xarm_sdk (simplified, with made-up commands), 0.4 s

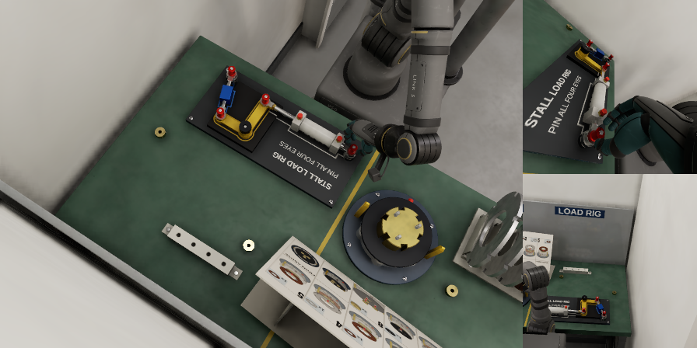R 295 59 79, 0 0 -100, -42 -91 0, 24, tips 13 21 105, 18 58 105, 4 58 105. Base. Camera 790 63 1066, -30 -14 -94, -53 85 4
arm.set_servo_cartesian([295.4, 59.5, 79.3, 179.8, 0.1, -24.8])
arm.set_gripper_position(256)
arm.move_thumb(12.6, 20.9, 104.5)
arm.move_index(18.0, 57.9, 105.2)
arm.move_middle(3.6, 57.7, 105.1)
base.move(0.0, 0.0, 0.0)

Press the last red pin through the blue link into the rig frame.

arm.set_servo_cartesian([296.7, 58.0, 59.3, 179.7, 0.0, -24.8])
arm.set_gripper_position(259)
arm.move_thumb(12.0, 21.0, 104.5)
arm.move_index(18.3, 57.4, 105.4)
arm.move_middle(3.6, 57.9, 105.2)
